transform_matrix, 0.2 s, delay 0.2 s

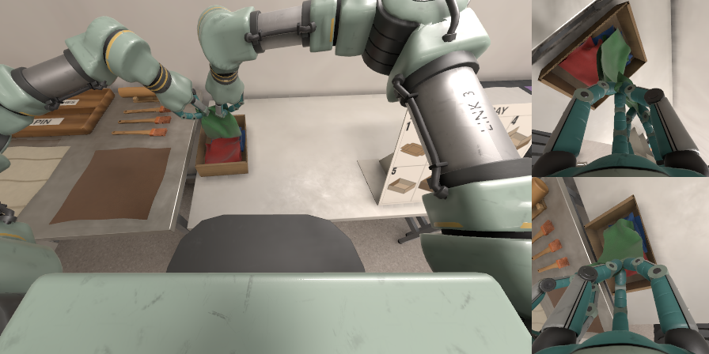R 570 122 1009, 41 19 -89, -67 -60 -44, 4, tips 0 -6 147, 10 8 148, -10 6 147. L 562 201 1002, 45 -25 -86, 89 11 43, 4, tips 0 7 147, 8 -8 147, -9 -6 147. Base. Head 0 57. Camera 97 2 1351, 54 0 -84, 0 -100 0
right matrix: 0.614 -0.671 0.414 0.570 -0.779 -0.598 0.187 0.122 0.122 -0.438 -0.891 1.009; gripper: 0.004; thumb: 0.000 -0.006 0.147; index: 0.010 0.008 0.148; middle: -0.010 0.006 0.147
left matrix: 0.010 0.895 0.446 0.562 0.962 0.113 -0.249 0.201 -0.273 0.432 -0.860 1.002; gripper: 0.004; thumb: 0.000 0.007 0.147; index: 0.008 -0.008 0.147; middle: -0.009 -0.006 0.147
base: 0.000 0.000 0.000
head: -0.002 0.994

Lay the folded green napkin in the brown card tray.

right matrix: 0.627 -0.680 0.381 0.545 -0.772 -0.609 0.182 0.121 0.108 -0.408 -0.907 0.996; gripper: 0.002; thumb: 0.000 0.010 0.139; index: -0.008 -0.005 0.136; middle: 0.007 -0.005 0.136
left matrix: 0.012 0.911 0.413 0.538 0.962 0.103 -0.255 0.199 -0.274 0.400 -0.874 0.991; gripper: 0.003; thumb: 0.000 -0.008 0.139; index: -0.009 0.005 0.136; middle: 0.008 0.005 0.135
